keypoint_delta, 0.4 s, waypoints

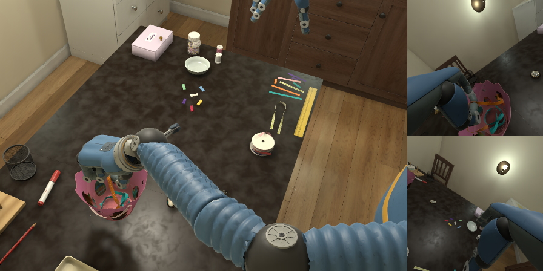R 317 767 1257, 0 100 0, -92 0 38, 154, tips 26 -17 196, 37 167 199, 7 168 200, -22 168 194. L -210 965 701, -7 100 4, 89 8 -46, 0, tips 29 -62 176, 34 -84 179, 11 -72 102, -19 -69 91. Camera 1139, 5 74 67, 100 -6 0

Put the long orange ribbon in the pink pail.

R500500500 L504544505498501501498500501t501493498i501507496m500499500r500500499
